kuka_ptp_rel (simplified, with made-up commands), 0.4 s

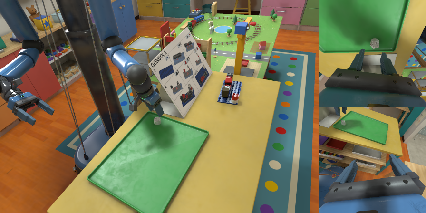R joints -1 -15 108 55 -72 81, 417 -38 166, 33 78 -53, 92 -15 35, 94. L joints 30 -4 101 -15 -101 105, 324 419 84, -19 18 -97, -68 -73 0, 48. Torso joints 760. Base. Camera 1035 551 709, -76 -12 -64, -6 99 -12

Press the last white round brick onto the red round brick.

R: PTP_REL {A1 0.03, A2 -0.06, A3 0.06, A4 0.02, A5 -0.02, A6 -0.03}
L: PTP_REL {A1 -0.43, A2 -0.78, A3 -2.85, A4 0.09, A5 3.04, A6 3.03}
